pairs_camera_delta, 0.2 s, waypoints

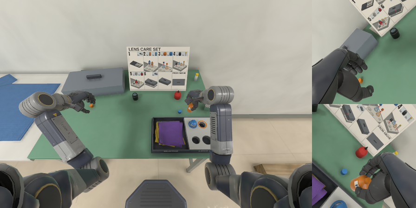R 193 10 666, 1 62 79, -21 -77 60, 26, tips 15 25 124, 21 66 125, 4 67 126, -12 60 122, -28 62 109. L -339 12 621, 2 51 86, -17 85 -50, 40, tips 15 -19 124, 21 -74 125, 4 -74 125, -12 -75 122, -28 -77 109. Base. Head 0 52. Camera 1498, 0 -62 -78

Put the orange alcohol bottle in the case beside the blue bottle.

R: position x=+48 y=+30 z=-20 rotation rx=-0.5 ry=-0.1 rz=+0.0 grip=-15 thumb thumb_x=+0 thumb_y=+14 thumb_z=-3 index index_x=+0 index_y=-7 index_z=-2 middle middle_x=+1 middle_y=-6 middle_z=-2 ring ring_x=+0 ring_y=+0 ring_z=+0 little little_x=+0 little_y=+0 little_z=+0 | L: position x=-1 y=+0 z=+1 grip=-1 thumb thumb_x=+0 thumb_y=+0 thumb_z=+0 index index_x=+0 index_y=+0 index_z=+0 middle middle_x=+0 middle_y=+0 middle_z=+0 ring ring_x=+0 ring_y=-1 ring_z=+0 little little_x=+0 little_y=-1 little_z=+0 | base forward=-1 left=+0 turn_left=+0.0 | head pan=+0.1 tilt=-0.1
